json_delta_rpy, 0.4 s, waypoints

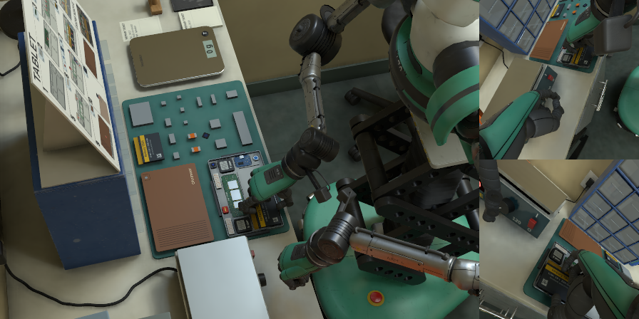R 404 111 10, 0 0 -100, 100 6 0, 28, tips 15 18 107, 16 77 108, 6 45 63, -10 42 56, -22 42 51. L 354 311 73, -29 15 -95, -83 45 33, 0, tips 32 -78 94, 29 -109 121, 5 -41 64, -10 -38 59, -22 -37 55. Base. Camera 604 914 1370, -10 -57 -82, -99 15 1

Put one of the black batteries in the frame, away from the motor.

{"right": {"position": {"x": 0.8, "y": 0.0, "z": -0.4}, "rotation": {"roll": 0.0, "pitch": -0.3, "yaw": 0.4}, "grip": 0.32, "thumb": {"thumb_x": -0.9, "thumb_y": -2.0, "thumb_z": -0.1}, "index": {"index_x": -0.8, "index_y": 2.2, "index_z": 0.2}, "middle": {"middle_x": 0.0, "middle_y": 0.0, "middle_z": -0.1}, "ring": {"ring_x": -0.1, "ring_y": 0.2, "ring_z": -0.1}, "little": {"little_x": 0.3, "little_y": 0.0, "little_z": -0.2}}, "left": {"position": {"x": 0.0, "y": 1.2, "z": -0.3}, "thumb": {"thumb_x": 0.6, "thumb_y": 0.9, "thumb_z": -0.3}, "index": {"index_x": 0.0, "index_y": 0.5, "index_z": -0.1}, "middle": {"middle_x": 0.0, "middle_y": -0.2, "middle_z": -0.2}, "ring": {"ring_x": -0.7, "ring_y": 0.3, "ring_z": 0.8}, "little": {"little_x": 0.8, "little_y": 0.4, "little_z": 0.1}}, "base": {"forward": 0.4, "left": -0.2, "turn_left": 0.0}}
